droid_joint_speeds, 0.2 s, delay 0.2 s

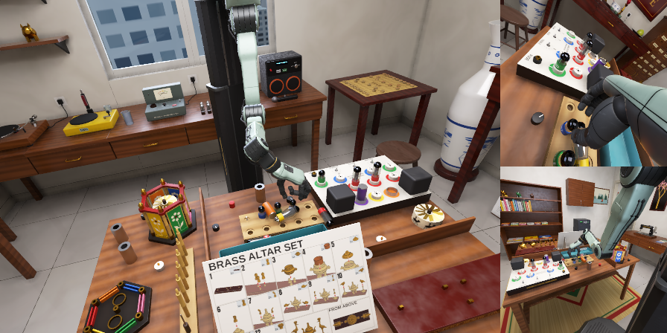R joints 34 18 82 37 -95 -79, 555 -168 105, 0 0 -100, 63 77 0, 41, tips 19 26 149, 31 86 150, 8 86 150, -13 48 80. Torso joints 718. Base. Camera 1174 -711 818, -71 42 -56, 56 82 -10

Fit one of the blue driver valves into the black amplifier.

[0.01, 0.00, -0.24, -0.01, 0.19, -0.15, 0.75, -0.004, -0.028, 0.006, 0.004, 0.010, 0.004, 0.000, 0.012, 0.005, 0.000, 0.005, 0.010, 0.000, 0.000, 0.000, 0.00]
